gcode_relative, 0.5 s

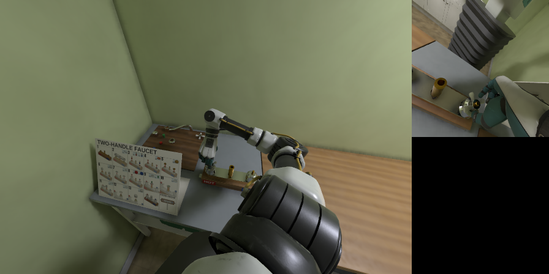R 307 -394 139, 0 0 -100, -43 90 0, 20, tips 15 22 124, 15 72 125, 6 43 73, -10 40 66, -21 40 59. Base. Head -48 42. Camera 47 -68 689, 50 -55 -67, -74 -67 0

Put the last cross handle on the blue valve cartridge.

G91 G1 X43.0 Y-45.7 Z12.4 A0.0 B0.0 C-19.0 S22.2
M100 (thumb) 0.1 -1.1 0.0
M100 (little) 0.0 -1.0 1.2
